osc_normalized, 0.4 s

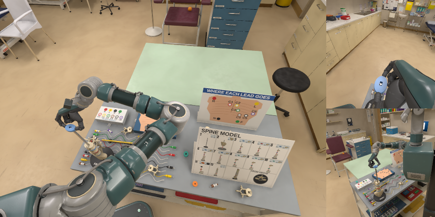R 397 -46 376, -42 28 -87, 53 85 1, 26, tips 17 19 107, 16 75 107, 6 45 63, -10 42 56, -21 42 51. Base. Camera -44 -329 969, 56 -15 -82, -33 -94 -5

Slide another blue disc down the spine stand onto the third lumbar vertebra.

[0.001, -0.002, -0.168, 0.000, 0.000, 0.000, 0.77, 0.000, 0.000, 0.000, 0.000, 0.000, 0.000, 0.000, 0.000, 0.000, 0.000, 0.000, 0.000, 0.000, 0.000, 0.000, 0.000, 0.000, 0.000]
